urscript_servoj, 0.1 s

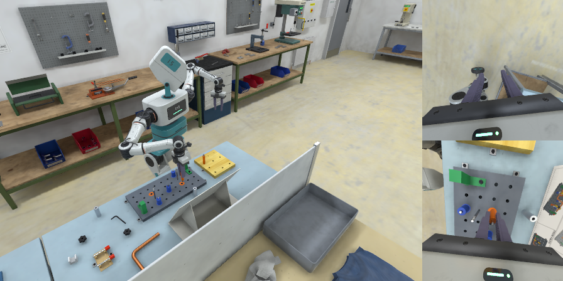R joints 76 64 -74 110 -94 95 -30, 426 -314 97, 0 1 -100, 96 -27 0, 17. L joints 51 132 -52 132 113 -78 106, 201 470 183, 0 0 -100, 98 17 0, 50. Torso joints 357. Base. Camera 1253 -1160 1147, -47 68 -56, 83 56 -2
servoj([1.3262, 1.1194, -1.2891, 1.9195, -1.6455, 1.6569, -0.5171]) # right
rq_move(222) # right
servoj([0.8917, 2.3052, -0.9117, 2.2992, 1.9776, -1.3675, 1.8450]) # left
rq_move(155) # left
set_torso([0.357])
set_base([0.000, 0.000, 0.0000])

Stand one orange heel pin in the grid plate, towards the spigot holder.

servoj([1.3214, 1.1401, -1.2882, 1.9218, -1.6467, 1.6562, -0.5346]) # right
rq_move(255) # right
servoj([0.8909, 2.3051, -0.9112, 2.2997, 1.9768, -1.3674, 1.8460]) # left
set_base([0.000, 0.000, 0.0002])
